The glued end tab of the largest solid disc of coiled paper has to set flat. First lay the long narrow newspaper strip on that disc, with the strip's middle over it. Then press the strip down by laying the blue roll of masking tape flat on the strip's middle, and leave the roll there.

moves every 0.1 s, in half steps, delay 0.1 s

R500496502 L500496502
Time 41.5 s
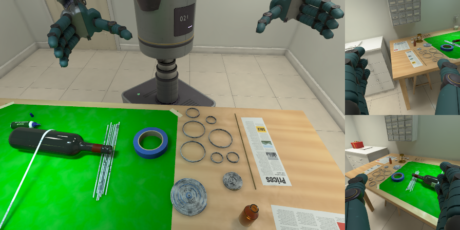C545 R431568412547511412412506453201t500381732i537616735m500616735r463616735e359457455 L615561434476516404405515526202t500620732i537383734m500383734r463383734e641443554

Ri500504499r500504499
Ri500517493r500517493
Ri500528487r500528487 L501498504
Ri500537478r500537478
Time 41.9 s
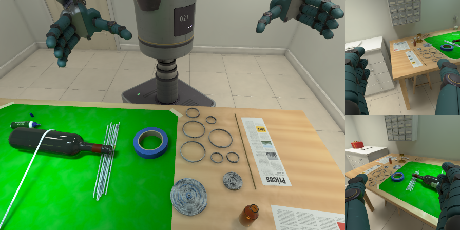C545 R431568412547511412412506454201t500381732i537626731m500616735r463626731e359457455 L615561434476516404405515526202t500620732i537383734m500383734r463383734e641443553

Ri500527482r500527482
Ri500520485r500520485
Ri500511491r500511491
hold
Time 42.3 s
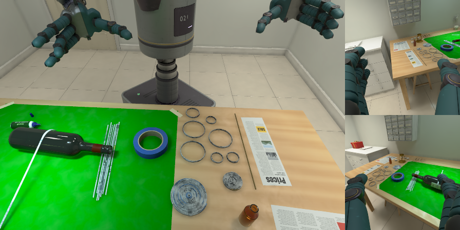C545 R431568412547511412412506454201t500380732i537661709m500616735r463661709e359457455 L615562434476516404405515526202t500620732i537383734m500383734r463383734e641443554

Rt500501500
R514500491502500499500t500506500m500494500
R537504474507500496500t500512500m500489500
R563508452514502493500t500511500m500489500
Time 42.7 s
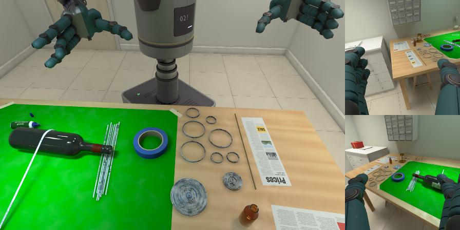C545 R433568410547512413412508454200t500384732i537661710m500613735r463661710e360457454 L615561434476516404405515526202t500620732i537383734m500383734r463383734e641443554

R581510437520504493500t500510499m500489499
R593512430523504491500t500507500m500489500
R598512427523504491500t500506500m500489500
R600514426525504490500t500506500m500488500e565478436
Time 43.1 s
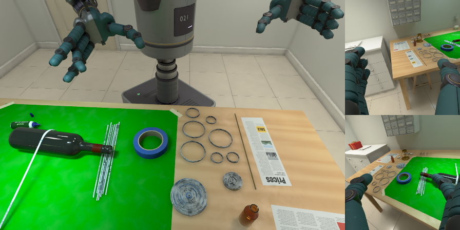C545 R450572396546520414412520458173t500396732i537661710m500598735r463661710e368456442 L615562434476516404405515526202t500620732i537383734m500383734r463383734e641443553

R602512428530506489500t500507500m500489500e570472443
R601512430534508488500t500508500m500489500e580456443
R605512433538510487500t500508500m500488500e589446446
R608514436545514484500t500508499m500488500e596438453
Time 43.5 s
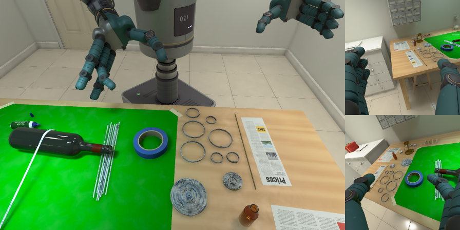C545 R471576379544533417413537468151t500404733i537661710m500584735r463661710e382452430 L615561434477516404405515526202t500620732i537383734m500383734r463383734e641443554

R609512440549518483500t500508499m500488500e600430463
R587506457540516487500t500509499m500490500e582440475
R548498479522508495500t500509500m500495500
R518496494511504498500t500510500m500496500
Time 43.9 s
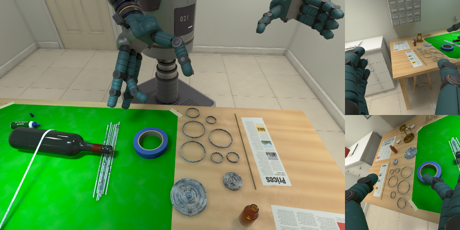C545 R492580368540552424416554493128t500414732i537661710m500570735r463661710e400441421 L616562434476516404405515526202t500620732i537383734m500383734r463383734e641443554

R511498497507502498500t500510500m500498500 L497494503
R512500495506502499500t500511500e542480488
R512500495506502499500t500501500i500503497m500496500r500503497e564468483 L500498500
R514496493504502499500t500506500i500499500m500485499r500499500e572464483
